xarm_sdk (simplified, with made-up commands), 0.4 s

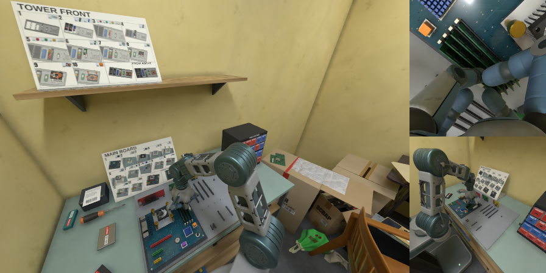R 458 -12 72, 0 0 -100, 100 1 0, 0, tips 0 6 153, 20 0 124, 0 21 124, -21 0 125. Base. Camera 13 118 737, 76 -44 -48, -50 -87 0
arm.set_servo_cartesian([457.6, -12.3, 72.2, 179.7, -0.1, 90.7])
arm.set_gripper_position(0)
arm.move_thumb(0.0, 6.4, 153.2)
arm.move_index(20.5, 0.0, 124.4)
arm.move_middle(0.0, 20.7, 124.2)
arm.move_ring(-21.0, 0.0, 124.6)
base.move(0.0, 0.0, 0.0)

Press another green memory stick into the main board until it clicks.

arm.set_servo_cartesian([462.5, -12.8, 66.8, 180.1, 0.0, 90.7])
arm.set_gripper_position(43)
arm.move_thumb(0.0, -6.1, 160.9)
arm.move_index(20.6, 0.0, 124.4)
arm.move_middle(0.0, 20.8, 123.9)
arm.move_ring(-21.1, 0.0, 124.5)
base.move(0.2, 0.0, 0.0)
